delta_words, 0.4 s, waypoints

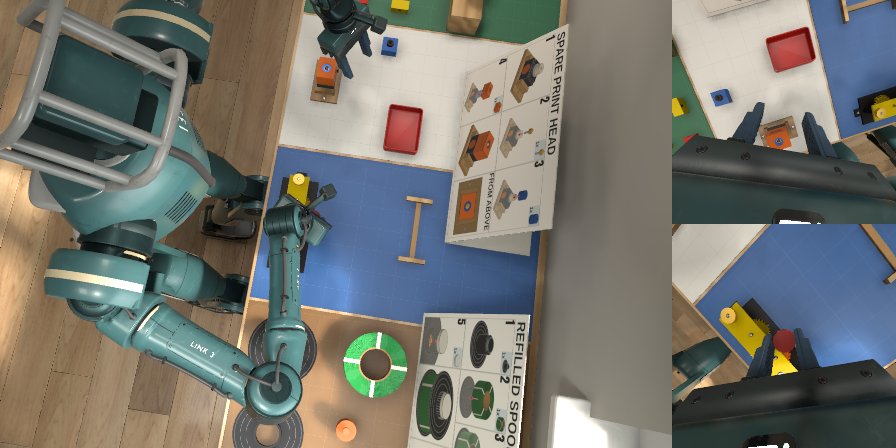R -40 1274 299, 22 94 28, 79 0 -61, 29. L 52 1192 615, 28 94 -21, -62 1 -78, 54. Base. Camera 1368, 1 98 22, 100 -1 0

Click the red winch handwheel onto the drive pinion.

R left 62 down 7 near 51 ccw 3 close 8 L right 0 tipaway 0
